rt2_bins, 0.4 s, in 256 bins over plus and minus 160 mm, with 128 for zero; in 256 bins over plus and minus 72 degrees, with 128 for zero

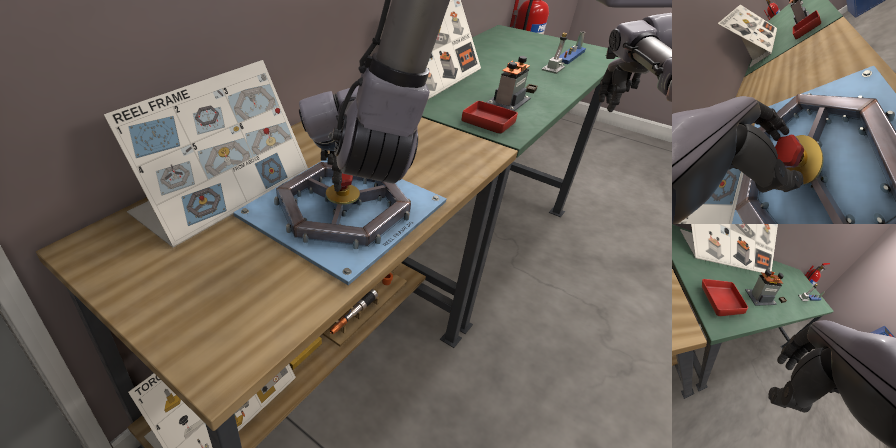R 563 -343 1046, 0 0 -100, 98 -22 0, 36, tips 15 21 124, 23 73 125, 5 73 126, -11 40 66, -27 38 59. L 403 321 943, -2 -1 -100, -94 33 2, 57, tips 15 -11 125, 24 -83 126, 5 -83 126, -11 -40 66, -27 -38 59. Base. Camera -539 378 1546, 79 -4 -62, -4 -100 1

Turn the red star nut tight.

0 128 128 128 128 128 128 158 128 128 128 128 128 128 128 128 128 128 128 128 128 128 128 128 128 128 128 128 200 102 128 128 128 128 128 128 128 128 128 128 128 128 128 128 128 128 128 128
